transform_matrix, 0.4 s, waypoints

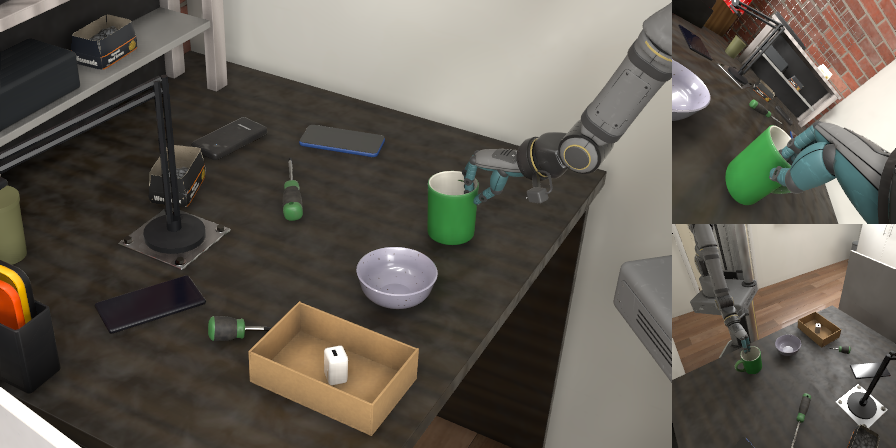R 427 303 93, 25 21 -94, 73 60 33, 0, tips 12 32 104, 18 43 105, 3 45 105. Camera -823 847 963, 80 -21 -57, -24 -97 1
matrix: -0.639 0.727 0.251 0.427 0.769 0.603 0.211 0.303 0.002 0.327 -0.945 0.093; gripper: 0.000; thumb: 0.012 0.032 0.104; index: 0.018 0.043 0.105; middle: 0.003 0.045 0.105

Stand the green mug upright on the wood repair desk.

matrix: -0.633 0.729 0.263 0.427 0.775 0.596 0.213 0.303 -0.002 0.338 -0.941 0.084; thumb: 0.017 0.056 0.092; index: 0.016 0.026 0.097; middle: 0.004 0.035 0.100
